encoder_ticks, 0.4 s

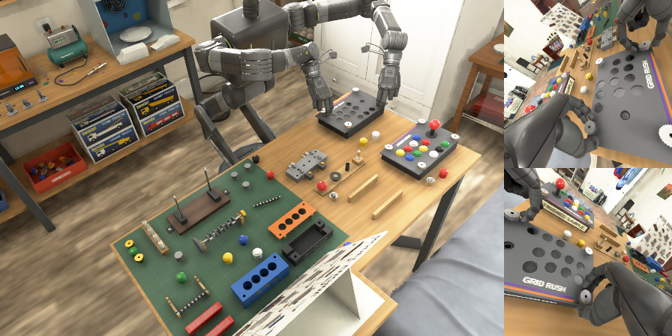R joints 116 7 -106 116 70 -92 128, 415 24 865, 0 0 -100, 95 -30 0, 28, tips 15 25 124, 24 68 125, 7 68 125, -10 40 66, -22 39 59. L joints 105 57 -100 97 106 -51 -23, 537 219 864, 0 1 -100, -55 84 1, 30, tips 15 -24 124, 24 -69 125, 7 -69 125, -10 -40 66, -21 -40 59. Torso joints 194. Base. Camera 1192 -866 1735, -59 40 -70, 63 77 -10
3364,2126,845,3371,2841,999,3499,28,15,25,124,24,68,125,7,68,125,-10,40,66,-22,39,59,3244,2698,910,3151,3255,1472,1789,30,15,-24,124,24,-69,125,7,-69,125,-10,-40,66,-21,-40,59,194,0,0,2048

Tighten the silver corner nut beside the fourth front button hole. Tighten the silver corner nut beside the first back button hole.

3362,2265,822,3454,2712,1249,3136,28,16,26,124,24,68,125,7,68,125,-10,40,66,-21,39,59,3335,2697,797,3300,2863,1481,2508,30,15,-25,124,24,-69,125,7,-69,125,-10,-40,66,-21,-40,59,195,0,0,2048
